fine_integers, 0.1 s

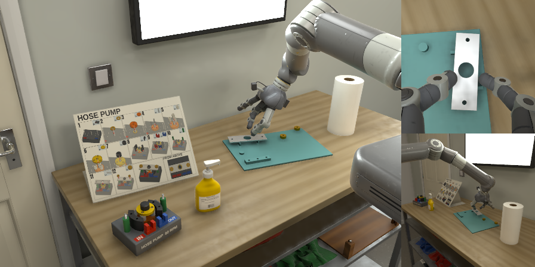R 768 -15 895, 15 49 -86, 96 -29 0, 32, tips 0 -28 176, 30 125 157, 0 27 178, -30 124 157. Base. Camera -308 716 1535, 80 -38 -46, -44 -90 -1
76836,-1536,89457,-22174,-16346,-6100,3181,0,-2848,17559,3034,12460,15699,0,2663,17828,-3034,12433,15722,0,0,0

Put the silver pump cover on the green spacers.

76806,-1498,89110,-22178,-16344,-6102,3192,0,-2789,17555,3034,12410,15753,0,2607,17817,-3034,12438,15717,-3,1,5
